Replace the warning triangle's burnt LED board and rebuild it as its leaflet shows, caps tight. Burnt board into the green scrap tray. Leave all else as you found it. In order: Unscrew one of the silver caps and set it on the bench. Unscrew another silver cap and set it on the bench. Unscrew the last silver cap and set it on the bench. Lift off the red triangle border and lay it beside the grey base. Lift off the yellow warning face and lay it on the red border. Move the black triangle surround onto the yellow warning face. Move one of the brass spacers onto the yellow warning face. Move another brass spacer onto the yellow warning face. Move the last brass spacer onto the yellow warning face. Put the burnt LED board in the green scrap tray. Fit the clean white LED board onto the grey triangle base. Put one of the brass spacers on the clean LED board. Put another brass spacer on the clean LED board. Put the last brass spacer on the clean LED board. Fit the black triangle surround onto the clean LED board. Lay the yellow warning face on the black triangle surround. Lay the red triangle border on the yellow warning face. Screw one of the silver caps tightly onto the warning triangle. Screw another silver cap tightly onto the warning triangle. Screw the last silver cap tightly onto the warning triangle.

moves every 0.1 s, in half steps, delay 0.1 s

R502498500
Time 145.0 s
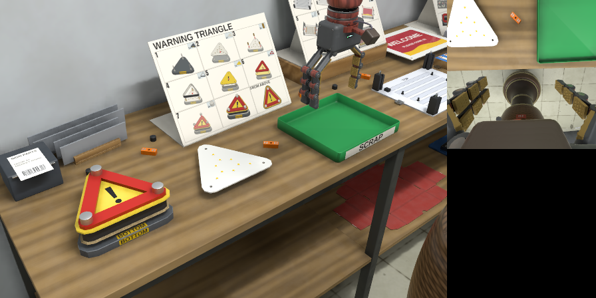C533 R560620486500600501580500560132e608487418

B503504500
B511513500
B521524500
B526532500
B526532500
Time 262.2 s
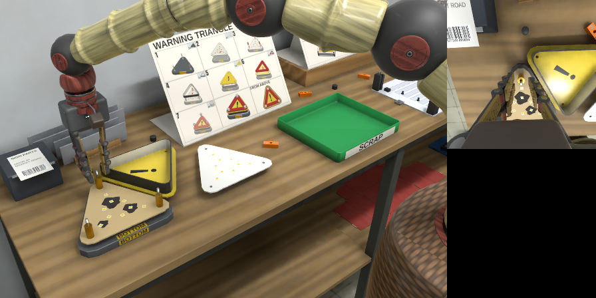C533 R424656465500600500581500559030e515550427

R504526499500500500470
R504512499
hold
R504496499
hold
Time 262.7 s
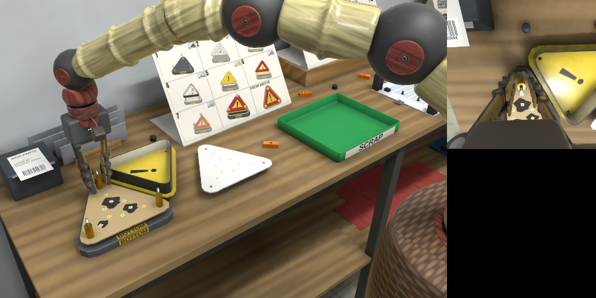C533 R424661465500600500581500559026e515552427

hold
hold
R502484500
R502472500
R502448500
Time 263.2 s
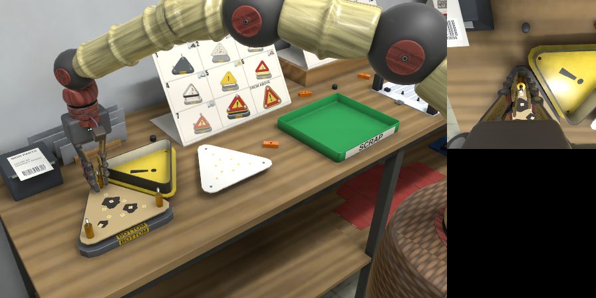C533 R424661465501600500581500559013e515552427

R504432499
R504436499
R504454499
R504478499
hold
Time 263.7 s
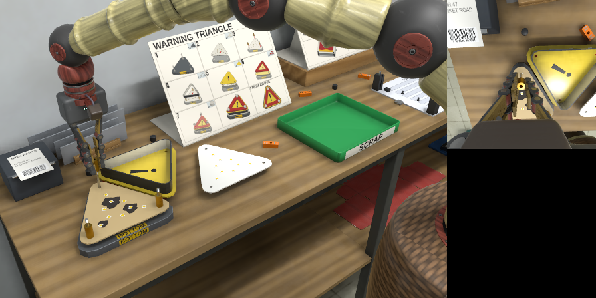C533 R424648465500600500581500559013e517545426

hold
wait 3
R504494499
hold
hold
hold
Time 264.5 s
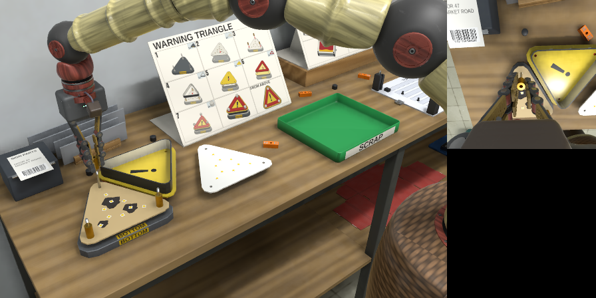C533 R424647465500600500581500559013e517545426

R511486504
R520476513
R540478532
R559488551
R576496566
R583496573
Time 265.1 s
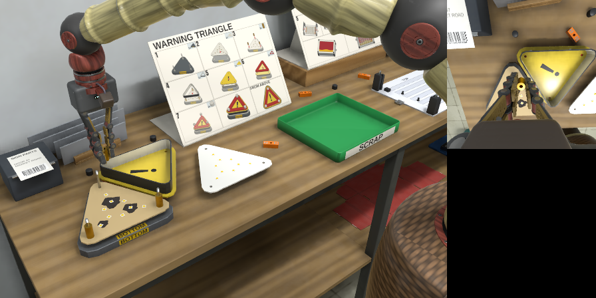C533 R431645471500600500581500559013e521539429

R585498573500500500500
R578502568
R559522551
R538546532
R518566513
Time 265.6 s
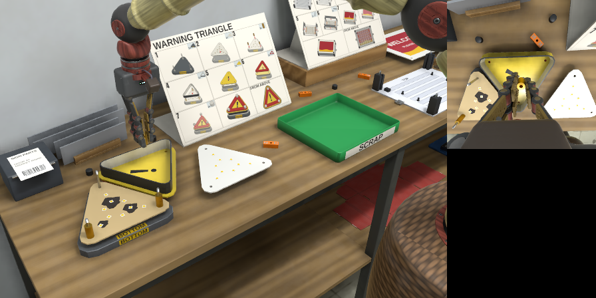C533 R451648489500600499581501559013e531534439

R509568505
R504552499
R504530499500500502517
R504510497
R504502499
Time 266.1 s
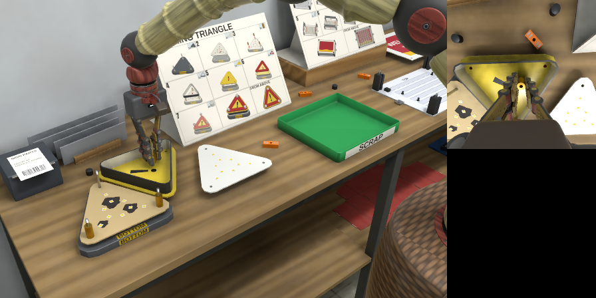C533 R453662490500600500581500559013e529540440

hold
hold
hold
hold
hold
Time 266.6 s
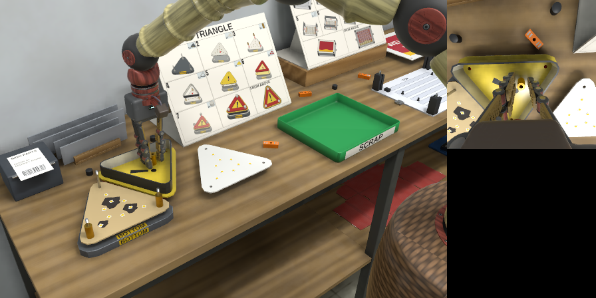C533 R453663490500600500581500559030e529540441

hold
R504480499
R502460500
R502432498
R501420494
R496422476
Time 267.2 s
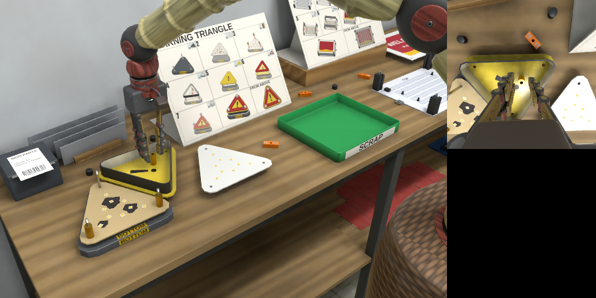C533 R453654490500600500581500559030e532533439

R488442455
R478466429
R468486408
R466496396
R466498396
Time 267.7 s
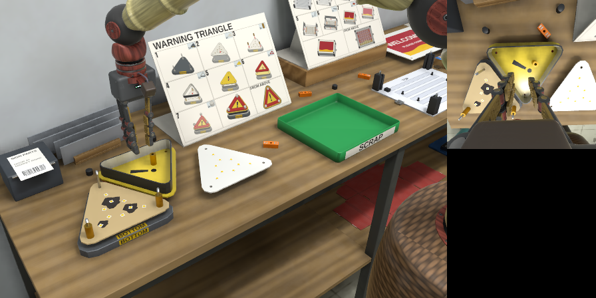C533 R447644474500600500581500559030e530527428

R468494398
R468496398
R468496396
R468498396
R466496396500500500500
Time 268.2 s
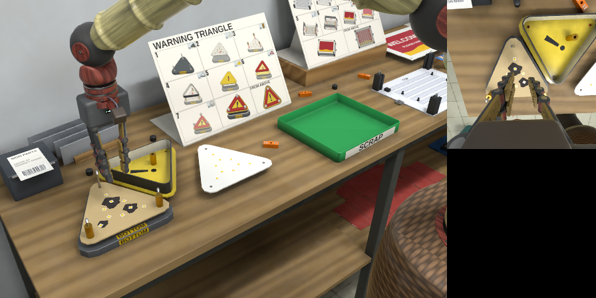C533 R437644447500600500581500559030e525526415

R467498400
R473506413
R481516434
R489522461
R497524484
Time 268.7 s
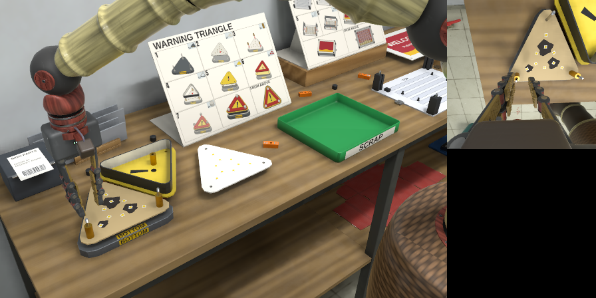C533 R429647425500600501581499559030e520530405

R503516495
hold
hold
hold
R502508500
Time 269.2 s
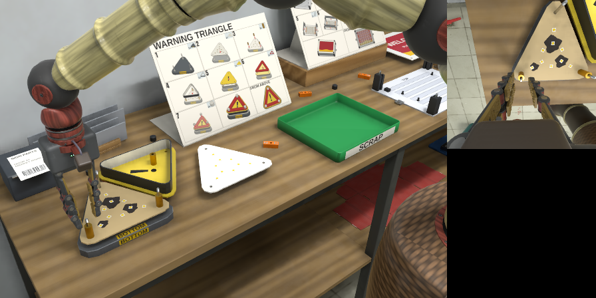C533 R428650424500600500581500559030e520531405

R502522502
R504536501
R504540499
R504534499
R502522500500502502470
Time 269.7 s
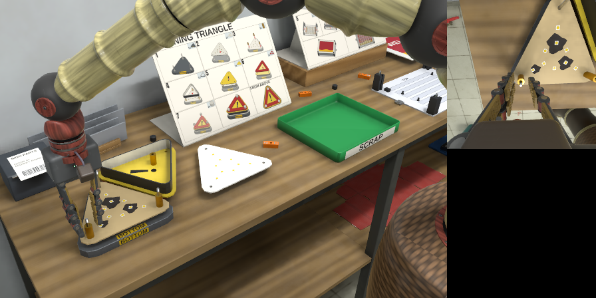C533 R428657424500600500581500559030e518535406

R502512500
hold
hold
hold
R504496499
